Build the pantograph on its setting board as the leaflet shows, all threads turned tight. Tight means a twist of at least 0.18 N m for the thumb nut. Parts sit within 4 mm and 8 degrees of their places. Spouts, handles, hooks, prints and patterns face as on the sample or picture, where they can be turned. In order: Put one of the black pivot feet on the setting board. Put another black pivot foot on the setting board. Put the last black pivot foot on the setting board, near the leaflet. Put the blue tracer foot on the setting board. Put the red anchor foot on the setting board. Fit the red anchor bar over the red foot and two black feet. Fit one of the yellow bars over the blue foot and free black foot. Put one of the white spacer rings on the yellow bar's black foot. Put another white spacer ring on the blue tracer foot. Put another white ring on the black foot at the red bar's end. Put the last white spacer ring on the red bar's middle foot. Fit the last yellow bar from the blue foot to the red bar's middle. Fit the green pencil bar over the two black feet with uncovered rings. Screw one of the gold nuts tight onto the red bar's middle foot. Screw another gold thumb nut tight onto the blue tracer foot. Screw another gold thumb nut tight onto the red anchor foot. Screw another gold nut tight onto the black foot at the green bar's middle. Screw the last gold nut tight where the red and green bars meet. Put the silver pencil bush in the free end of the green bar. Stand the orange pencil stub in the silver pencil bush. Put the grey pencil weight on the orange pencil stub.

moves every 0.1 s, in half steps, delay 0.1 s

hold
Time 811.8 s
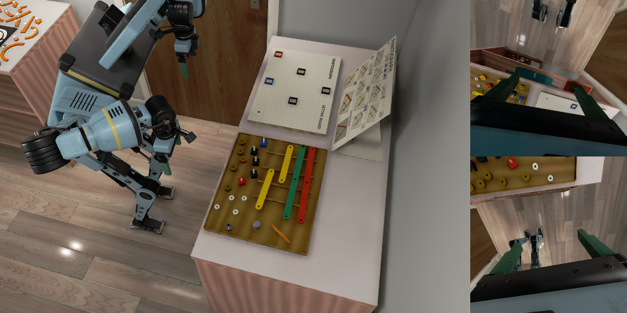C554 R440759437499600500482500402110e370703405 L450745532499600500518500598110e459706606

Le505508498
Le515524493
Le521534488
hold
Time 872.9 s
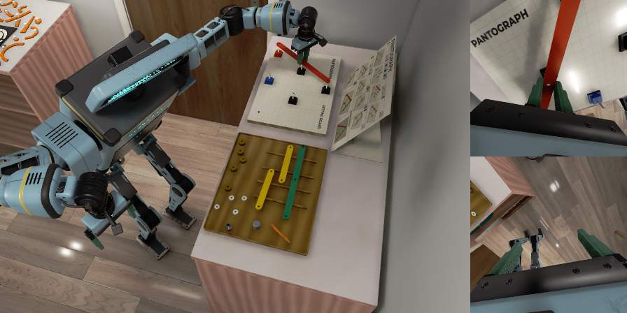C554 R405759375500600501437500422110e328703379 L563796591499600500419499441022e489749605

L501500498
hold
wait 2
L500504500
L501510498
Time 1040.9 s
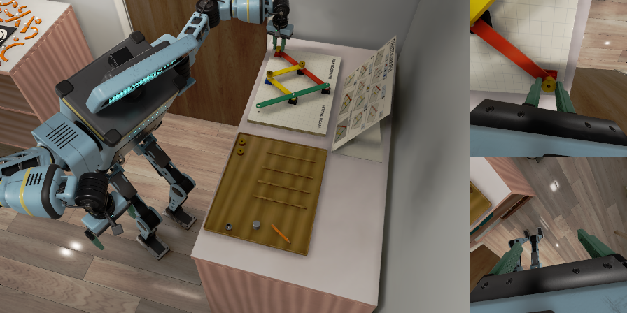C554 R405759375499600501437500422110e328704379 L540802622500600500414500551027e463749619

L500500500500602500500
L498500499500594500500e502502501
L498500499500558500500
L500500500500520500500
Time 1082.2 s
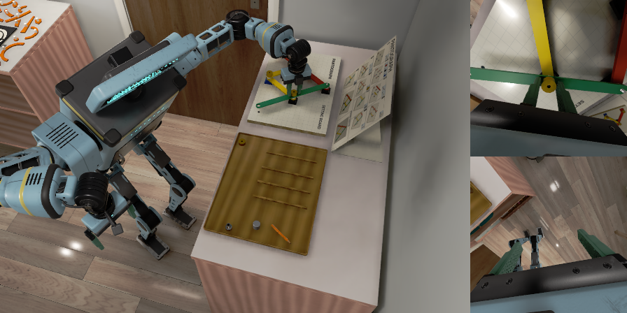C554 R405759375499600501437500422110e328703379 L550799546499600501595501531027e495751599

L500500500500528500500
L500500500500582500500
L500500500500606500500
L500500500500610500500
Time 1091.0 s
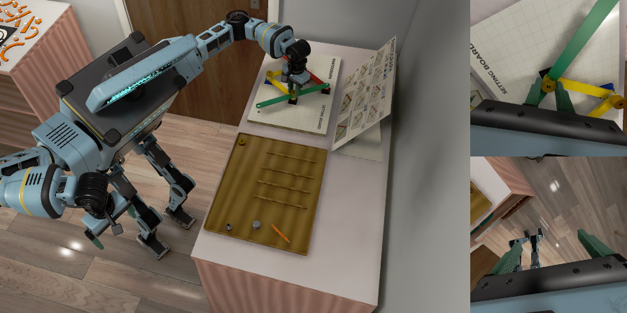C554 R405759375499600501437500422110e328703379 L550799546499600500445499583027e495752599

L500502500500608500500
L500502500500610500500
L500502500500610500500
L500502500500602500500
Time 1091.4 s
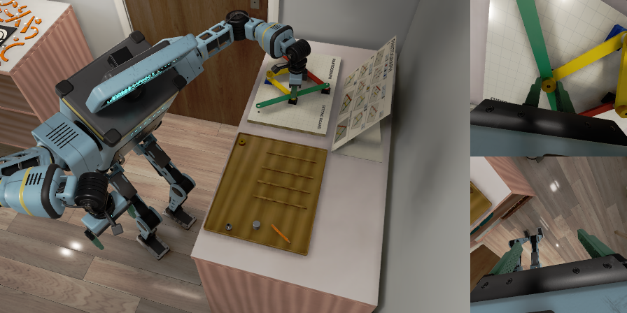C554 R405759375499600501437500422110e328703379 L550799546499600500523500597027e495752599

L500502500500564500500
hold
hold
hold
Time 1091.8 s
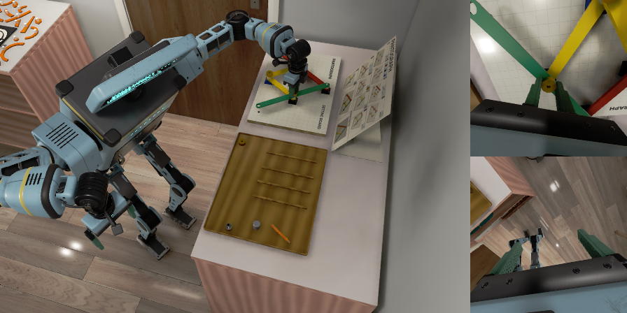C554 R405759375499600501437500422110e328703379 L550799546499600500558500581027e495752599

L500502500500496500510
L500502500500486500509
L500502500500450500500
L500498500500412500500
L500498500500396500500
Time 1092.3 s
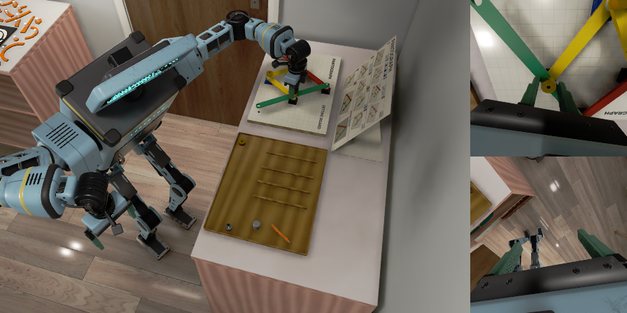C554 R405759375499600501437500422110e328703379 L550800546499600500543500590036e495752599

L500500500500394500500
L500500500500392500500
L500500500500392500500
L500500500500392500500
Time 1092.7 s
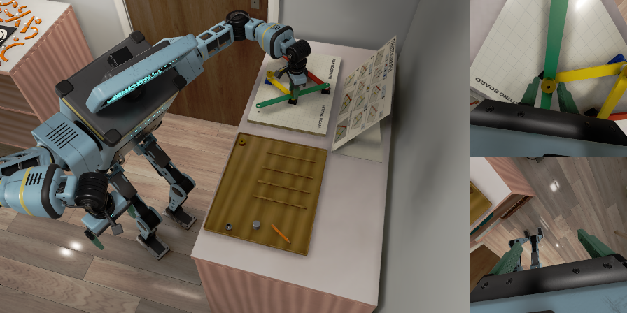C554 R405759375499600501437500422110e328703379 L550800546499600501466499594036e495752599

L500500500500394500500
L500500500498394499500
L501500498498394499500
L500500500500392500500
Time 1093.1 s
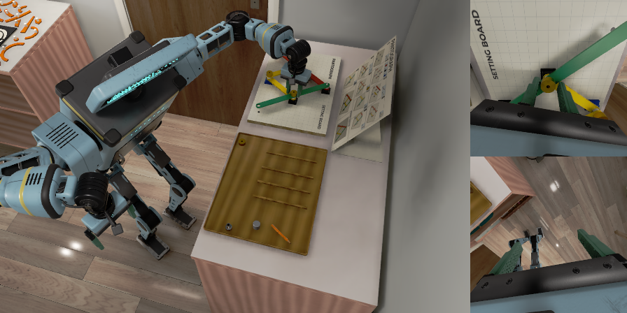C554 R405759375499600501437500422110e328703379 L550800546499600500409499541036e495752599

L500500500500394500500
L500500500500392500500
L500500500500392500500
L500500500500392500500
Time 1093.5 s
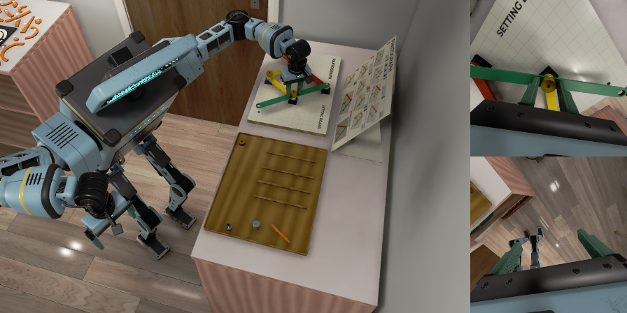C554 R405759375499600501437500422110e328703379 L550800546499600500407500463036e495752599

L500500500500394500500
L500500500500392500500
L500500500500392500500
L500500500500394500500
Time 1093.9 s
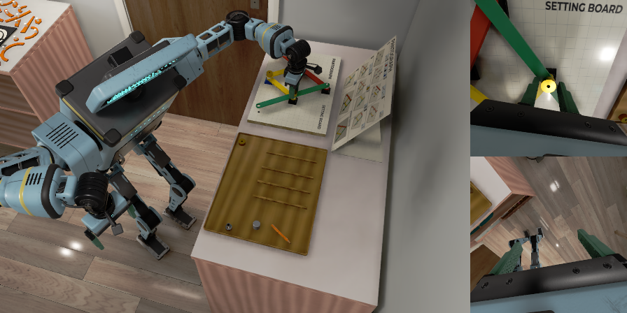C554 R405759375499600501437500422110e328703379 L550800546499600501463500407036e495752599

L500500500500394500500
L500500500500394500500
L500500500500394500500
L500500500500392500500
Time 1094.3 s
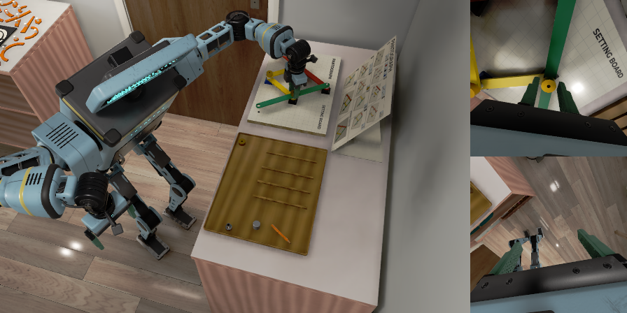C554 R405759375499600501437500422110e328703379 L550800546499600501541501409036e495752599

L500500500500392500500
L500500500500394500500
L500500500500394500500
L500500500500394500500
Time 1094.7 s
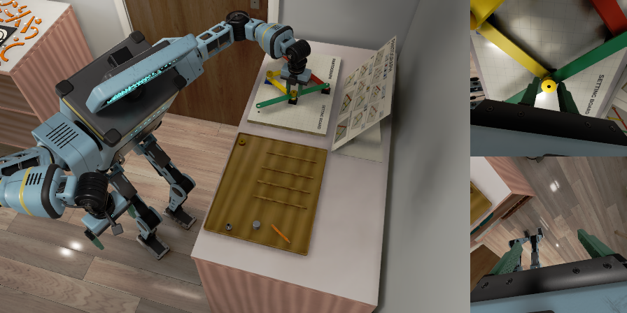C554 R405759375499600501437500422110e328703379 L550800546499600501594501466036e495752599

L500500500500398500488
L500500500500428500500
L500500500500468500500
L500500500500528500500
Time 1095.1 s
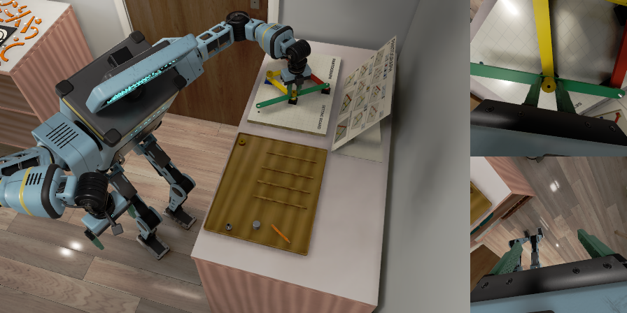C554 R405759375499600501437500422110e328703379 L550799546499600501594500535027e495752599

L500500500500582500500
L500500500500606500496
L500500500500610500500
L500500500500608500500
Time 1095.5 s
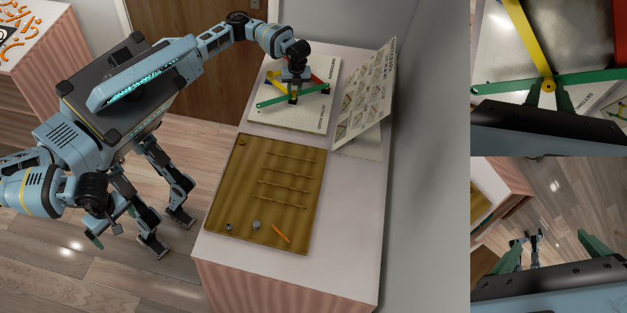C554 R405759375499600501437500422110e328703379 L550800546499600501599501489027e495752599

L500500500500610500500
L500500500500610500500
L500502500500610500500
L498500499500610500500
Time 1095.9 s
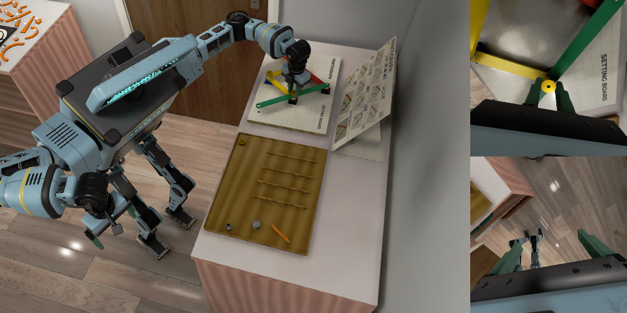C554 R405759375499600501437500422110e328703379 L550800546500600501560501420027e495752599

L498500499500610500500
L498500499499610502500
L500500500499610502500
L500500500500608500500
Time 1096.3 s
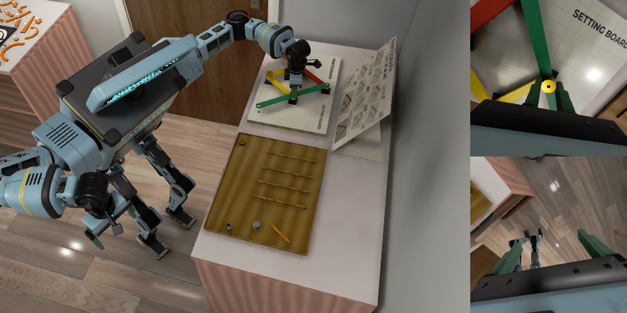C554 R405759375499600501437500422110e328703379 L550800546500600500481500402027e495752599

L498500499500608500500
L498500499500610500500
L500500500500610500500
L500500500500610500500
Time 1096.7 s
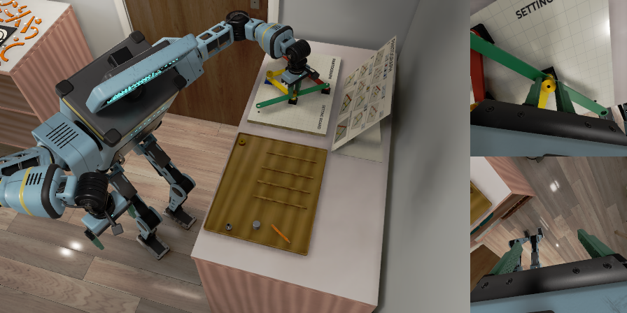C554 R405759375499600501437500422110e328703379 L550800546500600500416500446027e495752599

L500500500500610500500
L500500500500608500500
L500500500500608500500
L500500500500610500500
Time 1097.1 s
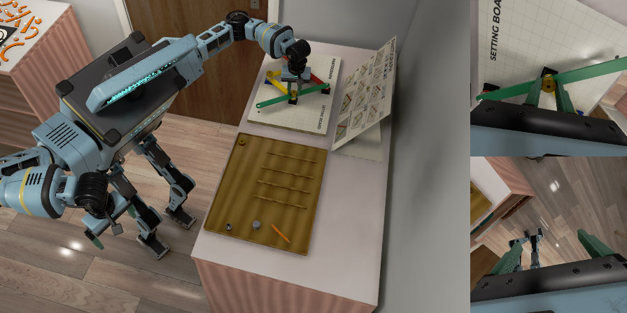C554 R405759375499600501437500422110e328703379 L550800546499600500403499525027e495752599

L500500500500610500500
L500500500500610500500
L500500500500608500500
L500500500500608500500
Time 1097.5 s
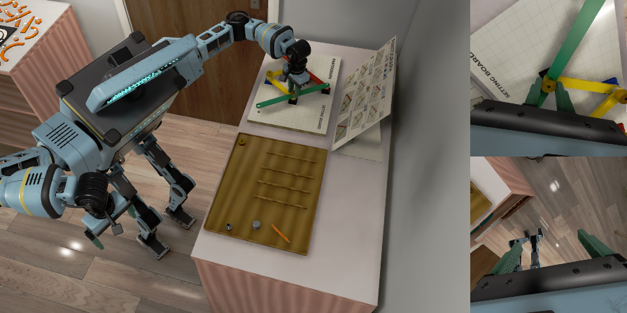C554 R405759375499600501437500422110e328703379 L550800546499600500454499589027e495752599

L500500500500610500500
L500500500500608500500
L500500500501602498500
L500500500500564500500
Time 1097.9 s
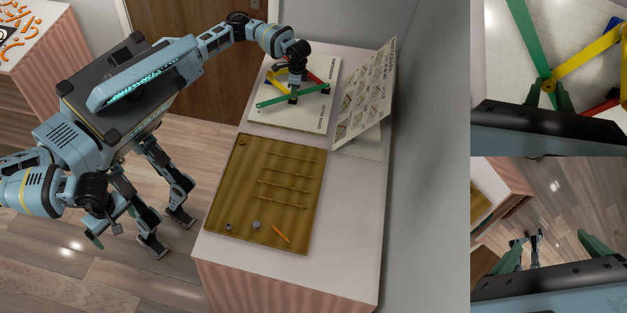C554 R405759375499600501437500422110e328703379 L550800546499600500532500595027e495753599

L500500500500524500500
hold
hold
L500500500500494500510
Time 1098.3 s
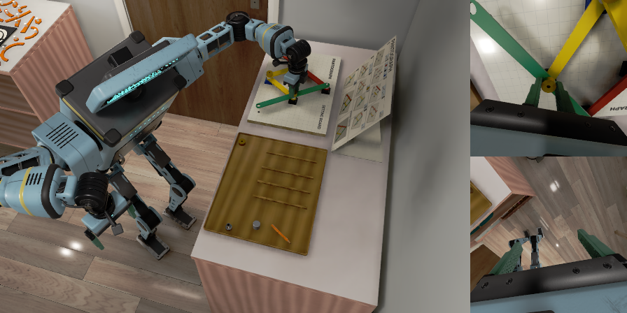C554 R405759375499600501437500422110e328703379 L550800546499600500558500581027e495753599

L500500500500484500508
L500500500500452500500
L500500500500416500500
L500500500500398500500
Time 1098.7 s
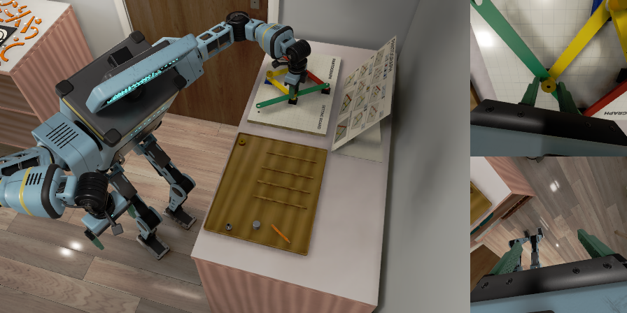C554 R405759375499600501437500422110e328703379 L550800546499600501543500590035e495753599

L500500500500396500500
L500500500500396500500
L500502500500396500500
L500502500500396500500
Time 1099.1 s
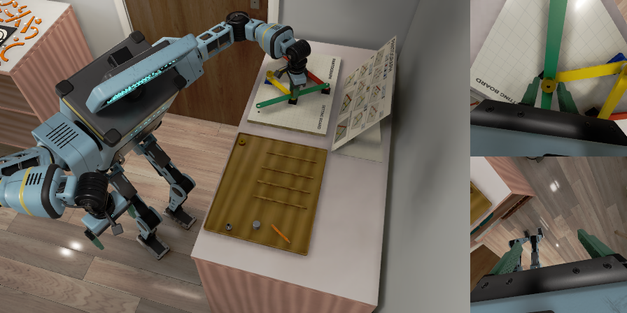C554 R405759375499600501437500422110e328703379 L550800546499600501468499595035e495753599

L500500500500396500500
L500498500500394500500
L500500500500394500500
L500500500500396500500
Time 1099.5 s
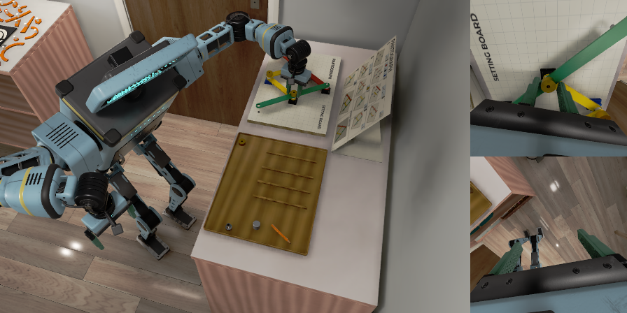C554 R405759375499600501437500422110e328703379 L550800546499600501410499545035e495753599

L500500500500396500500
L500500500500394500500
L500500500500396500500
L500500500500396500500
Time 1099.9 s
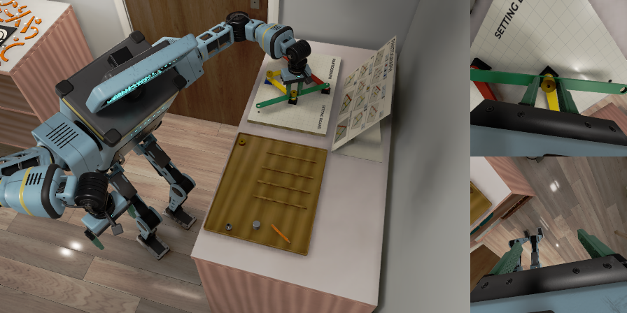C554 R405759375499600501437500422110e328703379 L550800546499600501405499468035e495753599

L500500500500396500500
L500500500500396500500
L500500500500396500500
L500500500500396500500
